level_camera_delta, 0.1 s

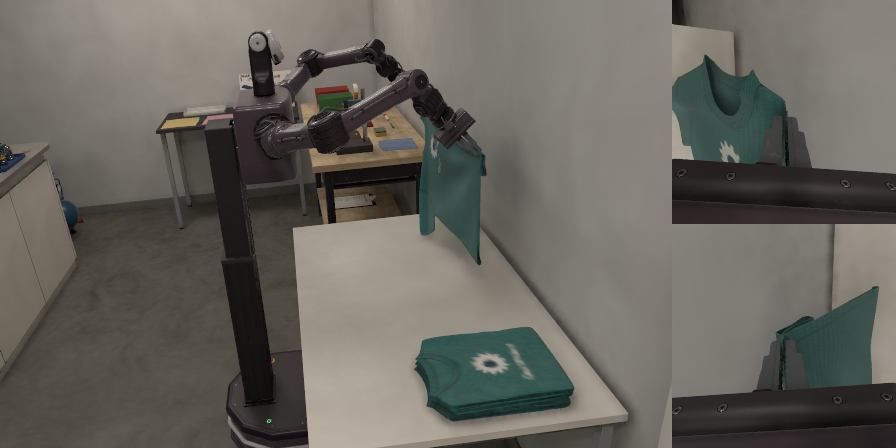R 370 528 1613, 67 74 7, -73 68 -7, 3. L 306 526 2243, 68 73 7, 73 -68 7, 3. Base. Camera 1048, -3 41 91, 100 7 0

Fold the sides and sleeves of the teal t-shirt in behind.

R515483502500500494497 L517483501500500494497
